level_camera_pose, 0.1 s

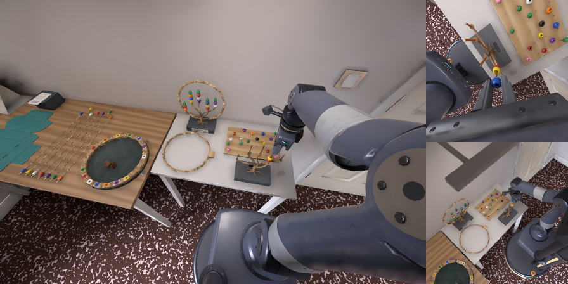R 237 471 316, 0 100 -1, 44 1 90, 19. Base. Camera 714, 0 81 59, 100 0 0
R559618329500600499544501590019 B500500500

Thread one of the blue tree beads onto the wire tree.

R559619329500600499544501590009
